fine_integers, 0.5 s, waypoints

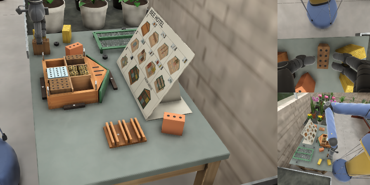R 496 -77 73, -1 1 -100, 25 97 1, 46, tips 0 -35 158, 15 33 160, -15 33 160. Base. Camera 281 -1409 754, 40 69 -60, 89 -45 7
49596,-7721,7293,-3983,-31093,-207,4564,0,-3476,15821,1517,3343,16031,-1517,3333,16012,0,0,0

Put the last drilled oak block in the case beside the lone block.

49617,-7779,6406,-3978,-31091,-204,4609,0,-3470,15824,1517,3352,16022,-1517,3342,16003,0,-6,0
